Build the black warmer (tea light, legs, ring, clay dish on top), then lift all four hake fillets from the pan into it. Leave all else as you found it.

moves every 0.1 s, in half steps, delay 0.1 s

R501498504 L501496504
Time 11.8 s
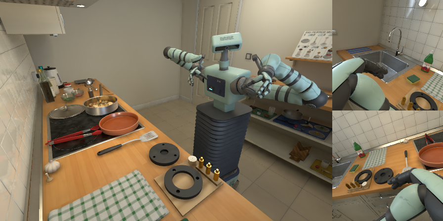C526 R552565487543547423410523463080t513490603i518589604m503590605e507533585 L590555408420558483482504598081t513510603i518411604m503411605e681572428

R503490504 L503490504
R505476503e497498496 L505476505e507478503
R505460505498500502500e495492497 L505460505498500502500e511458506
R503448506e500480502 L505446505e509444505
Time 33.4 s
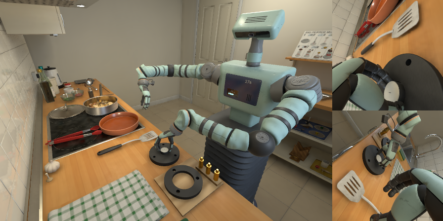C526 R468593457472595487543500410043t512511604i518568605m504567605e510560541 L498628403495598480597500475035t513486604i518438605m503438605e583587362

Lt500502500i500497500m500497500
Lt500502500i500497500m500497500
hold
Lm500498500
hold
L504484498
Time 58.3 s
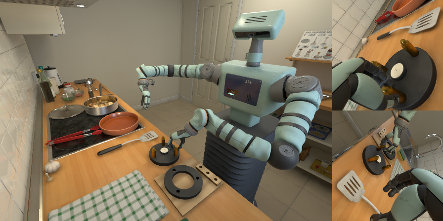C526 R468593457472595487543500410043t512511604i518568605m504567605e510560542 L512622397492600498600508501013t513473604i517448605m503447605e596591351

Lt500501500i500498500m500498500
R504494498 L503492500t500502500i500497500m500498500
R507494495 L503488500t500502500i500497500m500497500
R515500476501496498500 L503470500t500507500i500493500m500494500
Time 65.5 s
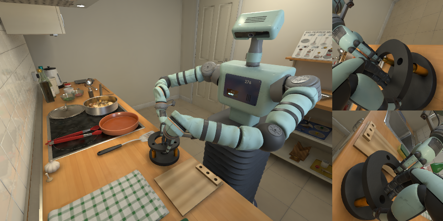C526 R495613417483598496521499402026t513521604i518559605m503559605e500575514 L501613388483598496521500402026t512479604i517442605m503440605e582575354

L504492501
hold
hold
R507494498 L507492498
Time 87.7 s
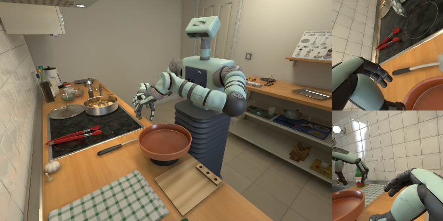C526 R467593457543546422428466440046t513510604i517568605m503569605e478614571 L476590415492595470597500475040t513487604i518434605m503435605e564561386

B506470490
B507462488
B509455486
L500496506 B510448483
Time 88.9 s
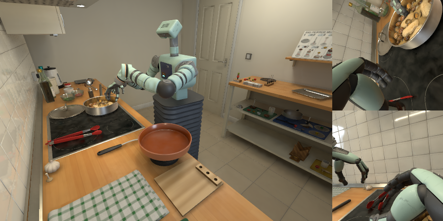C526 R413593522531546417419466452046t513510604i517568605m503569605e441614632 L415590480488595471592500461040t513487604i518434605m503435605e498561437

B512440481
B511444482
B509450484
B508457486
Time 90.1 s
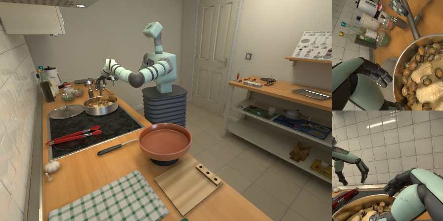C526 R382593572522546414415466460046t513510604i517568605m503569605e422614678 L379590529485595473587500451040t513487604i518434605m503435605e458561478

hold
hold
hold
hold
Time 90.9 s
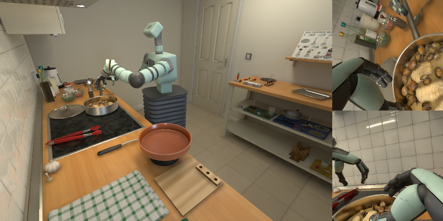C526 R382594572522544413414467462046t513510604i517568605m503569605e423615678 L379592528484595473587500450042t513488604i518433605m503434605e458562478

R502526505486516479500 L470568489503522499500
R503530504484518478500 L474574489502520501500
R504530505484518478500 L478572491502516501500t500501500
R504528505483518480500 L487566495500512500500
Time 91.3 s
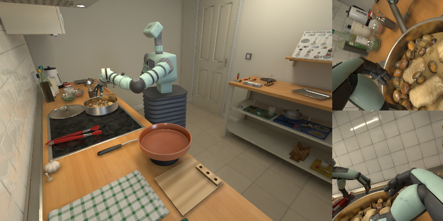C526 R382600572517532407406477475046t513510604i517568605m503569605e435623674 L373607526482596477578500438050t513492604i518429605m504429605e458572480

R504530505485518481500 L494560499
R504530506486518479500 L499550502500502500500
R504528506486516479500 L502540501
R503522504487514482500e542508479 L502522501
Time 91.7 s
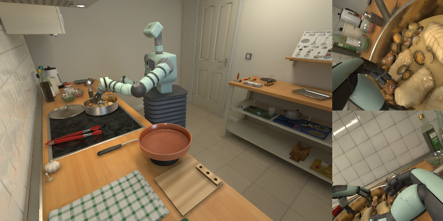C526 R382606573507519402401490491046t513510604i517568605m503569605e450628667 L370620526481596478575500434051t513492604i518429605m504429605e459579483

R504516502491510487500e525504490
R504508502495506493500e511502497 L502498501
R501502503
hold
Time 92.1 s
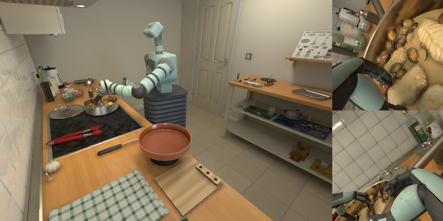C526 R382610573501511401400500499046t513510604i517568605m503569605e457630665 L370624526481596478575500433051t513493604i518429605m504429605e459581484

hold
hold
L502502501
L502506501
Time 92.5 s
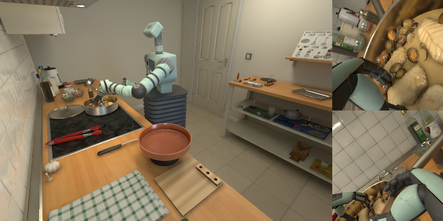C526 R382610574501511401400500499046t513510604i517568605m503569605e457630665 L370624526481596478575500433051t513493604i518429605m504429605e459581484

L501508503
L501508503499500502500
L501508503
L501508503
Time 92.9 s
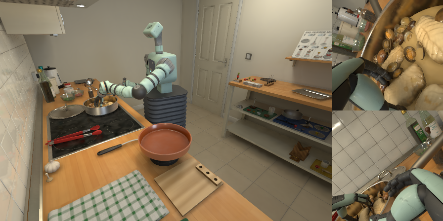C526 R382610574501511401400500499046t513510604i517568605m503569605e457630665 L370626526480596478575500434051t513493604i518429605m504429605e459582484

L502508501
L502508501
L502508501i500499500
L502508501
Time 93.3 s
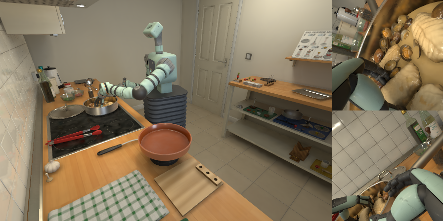C526 R382610574501511401400500499046t513510604i517568605m503569605e457630665 L370628526480596478575500434051t513493604i518430605m504429605e459583485

hold
Lm500500501
hold
hold
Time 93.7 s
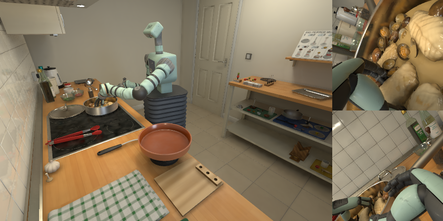C526 R382610574501511401400500499046t513510604i517568605m503569605e457630665 L370630526480596478575500434051t513493604i518429605m504429605e460584485

Lt500495500i500505500m500505500
Lt500489500i500511500m500510500
Lt500488500i500512500m500512500
Lt500489500i500512500m500513500
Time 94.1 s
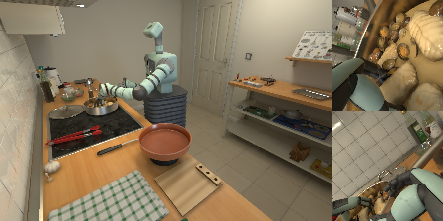C526 R382610574501511401400500499046t513510604i517568605m503569605e457630665 L370630526480596478575500434044t512490604i518434605m503432606e460584485

Lt500502500i500512500m500514499
Lt501497499i500503499m500503498
Lt501491499i500504499m500503498
hold
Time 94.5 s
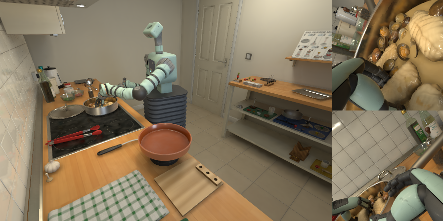C526 R382610574501511401400500499046t513510604i517568605m503569605e457630665 L370630526480596478575500433036t512491605i518443606m503441607e459584485

L502492501t500489499
L502478501
L502468501
L502466501
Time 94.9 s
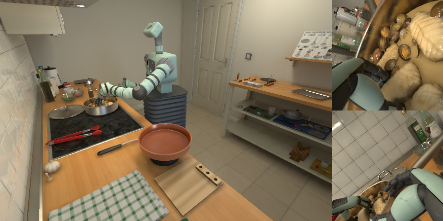C526 R382610574501511401400500499046t513510604i517568605m503569605e457630665 L370629526480596478575500433035t513488605i518442606m503439606e459583485

L501462503
L501452503
L502440501
L502422501
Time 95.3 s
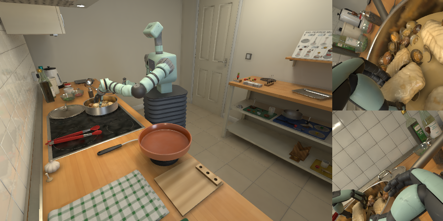C526 R382610574501511401400500499046t513510604i517568605m503569605e457630665 L370620526480596478575500434034t513487605i518441606m503439606e459579483

L502412501
L502408501
L504416502
L504432502
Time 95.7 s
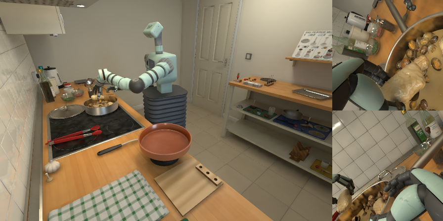C526 R382610574501511401400500499046t513510604i517568605m503569605e457630665 L370602526480595478575500433034t513487605i518441606m503439606e457569481

L501454503
L502476501
L502492501
hold
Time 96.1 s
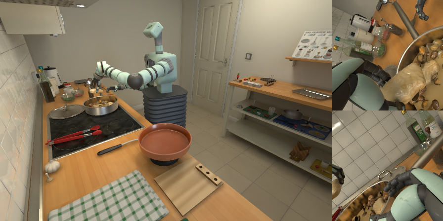C526 R382610574501511401400500499046t513510604i517568605m503569605e457630665 L370592526480596478575500434034t513487605i518441606m503439606e455563480

hold
hold
L502496501500490500500
L504496500500480500500
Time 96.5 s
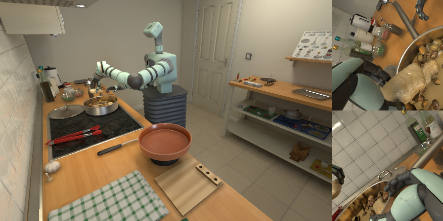C526 R382610574501511401400500499046t513510604i517568605m503569605e457630665 L370592526480596478575500434034t513487605i518441606m503439606e455563481

L504496500500472500500
L504496500500466500500
L506496501500462500500
L504496500500462500500
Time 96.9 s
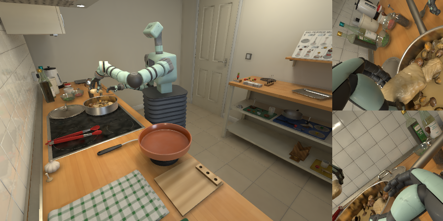C526 R382610574501511401400500499046t513510604i517568605m503569605e457630665 L371592525485596475587500450034t513487605i518441606m503439606e455562481

L504496500499464502500
L504496500498464499500
L504496500500462500500
L504496500500462500500
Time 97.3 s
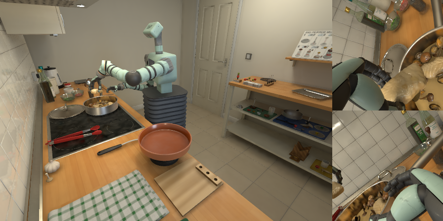C526 R382610574501511401400500499046t513510604i517568605m503569605e457630665 L372592525493596471597500476034t513487605i518441606m503439606e452559483

L505496498500462500500
L505496498500464500500
L506498501500464500500
L504496500500462500500
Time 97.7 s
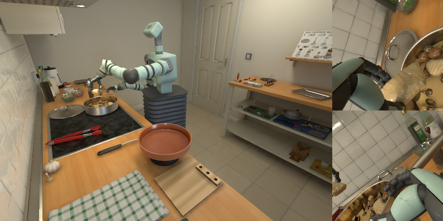C526 R382610574501511401400500499046t513510604i517568605m503569605e457630665 L373593524501596471600500505034t513487605i518441606m503439606e448557486

L505496498500462500500
L505496498500462500500
L505496498498464499500
L505496498498464499500
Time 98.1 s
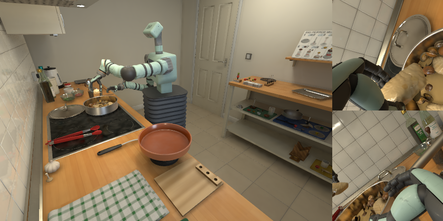C526 R382610574501511401400500499046t513510604i517568605m503569605e457630665 L373593524510596473594500533034t513487605i518441606m503439606e444553490

L505496498500462500500
L505496498499462502500
L505496498499464502500
L505496498500464500500
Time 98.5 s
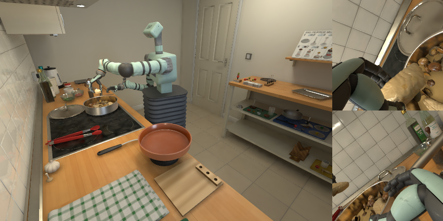C526 R382610574501511401400500499046t513510604i517568605m503569605e457630665 L374593523517596476581500558034t513487605i518441606m503439606e440549495

L505496498500462500500
L505496498500464500500
L505496498500470500500
L505496498500476500500e492492516
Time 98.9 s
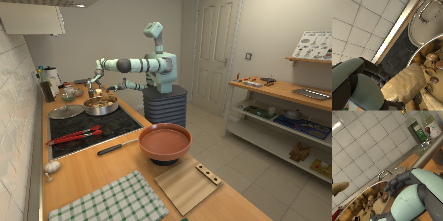C526 R382610574501511401400500499046t513510604i517568605m503569605e457630665 L375593523523596481562500578034t513487604i518441606m503439606e436543500

hold
L503496499500496500500
hold
hold
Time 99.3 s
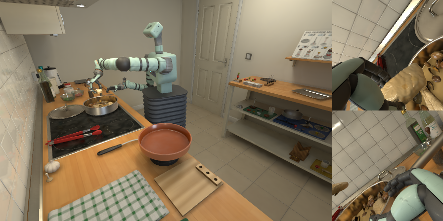C526 R382610574501511401400500499046t513510604i517568605m503569605e457630665 L376592523525596484553500585034t513487604i518441606m503439606e435542503

hold
hold
Re474494525
Re449484552
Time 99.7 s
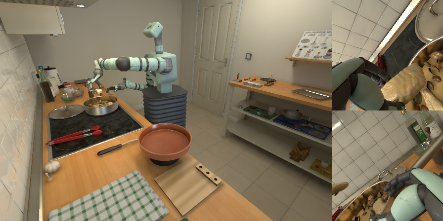C526 R382610574501511401400500499046t513510604i517568605m503569605e457630665 L376592523525595484553500585034t513487604i518441606m503439606e435542503

Re440476557
R502496501e441472551
Re442470544
Re442468540
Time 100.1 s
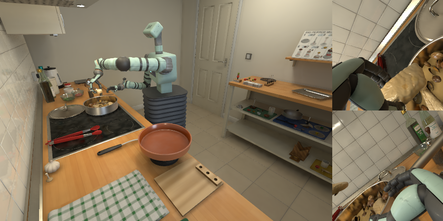C526 R382610574501511401400500499046t513510604i517568605m503569605e445625676 L376592523525595484553500585034t513487604i518441606m503439606e435542503

Re442464535
Re439462532
Rt500502500i501499500m500499500e439458527
R503494490499506502500t500505500i501495500m500495500e455476504 L504500502500496500500
